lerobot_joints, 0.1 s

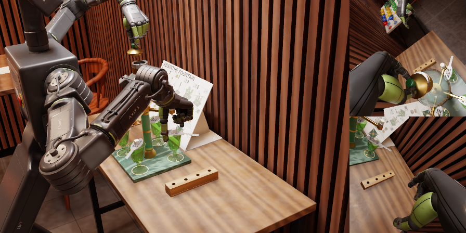R joints 115 114 -92 136 102 -74 -5, 281 -358 328, 1 2 -100, 87 50 2, 50, tips 15 3 124, 15 91 125, 6 43 74, -10 40 66, -21 39 59. L joints 118 42 -85 105 131 -72 -22, 364 62 477, 0 0 -100, 0 100 0, 6, tips 16 -32 124, 16 -62 125, 7 -45 63, -10 -43 56, -22 -42 51. Torso joints 442. Base. Camera -186 -1270 858, 42 80 -43, 87 -49 -7
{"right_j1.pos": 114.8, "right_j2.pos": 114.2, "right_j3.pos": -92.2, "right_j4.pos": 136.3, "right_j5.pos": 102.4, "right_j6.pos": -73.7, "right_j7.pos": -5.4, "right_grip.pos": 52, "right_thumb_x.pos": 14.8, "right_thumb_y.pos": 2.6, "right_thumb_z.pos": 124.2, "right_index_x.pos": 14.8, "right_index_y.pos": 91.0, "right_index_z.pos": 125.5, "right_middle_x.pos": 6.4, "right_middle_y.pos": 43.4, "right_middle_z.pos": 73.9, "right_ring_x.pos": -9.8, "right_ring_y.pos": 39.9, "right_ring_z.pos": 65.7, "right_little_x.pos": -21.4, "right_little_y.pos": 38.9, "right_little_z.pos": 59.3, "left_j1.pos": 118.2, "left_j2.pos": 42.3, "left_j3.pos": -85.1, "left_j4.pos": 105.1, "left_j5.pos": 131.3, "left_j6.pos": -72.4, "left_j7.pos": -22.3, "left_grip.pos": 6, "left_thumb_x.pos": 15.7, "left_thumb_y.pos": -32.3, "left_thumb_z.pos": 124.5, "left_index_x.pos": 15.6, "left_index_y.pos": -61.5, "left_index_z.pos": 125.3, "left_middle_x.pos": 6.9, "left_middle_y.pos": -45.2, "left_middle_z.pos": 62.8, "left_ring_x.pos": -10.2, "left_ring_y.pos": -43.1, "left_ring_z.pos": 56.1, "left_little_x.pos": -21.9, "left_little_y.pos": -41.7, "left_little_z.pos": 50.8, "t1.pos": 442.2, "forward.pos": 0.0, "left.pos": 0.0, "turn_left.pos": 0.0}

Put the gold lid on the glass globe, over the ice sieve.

{"right_j1.pos": 114.9, "right_j2.pos": 114.1, "right_j3.pos": -92.1, "right_j4.pos": 136.4, "right_j5.pos": 102.4, "right_j6.pos": -73.7, "right_j7.pos": -5.2, "right_grip.pos": 51, "right_thumb_x.pos": 14.8, "right_thumb_y.pos": 2.2, "right_thumb_z.pos": 124.2, "right_index_x.pos": 14.9, "right_index_y.pos": 91.1, "right_index_z.pos": 125.5, "right_middle_x.pos": 6.4, "right_middle_y.pos": 43.4, "right_middle_z.pos": 74.0, "right_ring_x.pos": -9.8, "right_ring_y.pos": 39.9, "right_ring_z.pos": 65.6, "right_little_x.pos": -21.2, "right_little_y.pos": 38.9, "right_little_z.pos": 59.5, "left_j1.pos": 117.9, "left_j2.pos": 38.9, "left_j3.pos": -85.8, "left_j4.pos": 103.9, "left_j5.pos": 130.2, "left_j6.pos": -70.1, "left_j7.pos": -21.1, "left_grip.pos": 0, "left_thumb_x.pos": 17.1, "left_thumb_y.pos": -44.4, "left_thumb_z.pos": 121.2, "left_index_x.pos": 17.4, "left_index_y.pos": -50.0, "left_index_z.pos": 121.5, "left_middle_x.pos": 6.9, "left_middle_y.pos": -45.2, "left_middle_z.pos": 62.8, "left_ring_x.pos": -10.6, "left_ring_y.pos": -42.6, "left_ring_z.pos": 56.0, "left_little_x.pos": -21.1, "left_little_y.pos": -40.9, "left_little_z.pos": 51.3, "t1.pos": 441.7, "forward.pos": -0.1, "left.pos": 0.0, "turn_left.pos": 0.0}
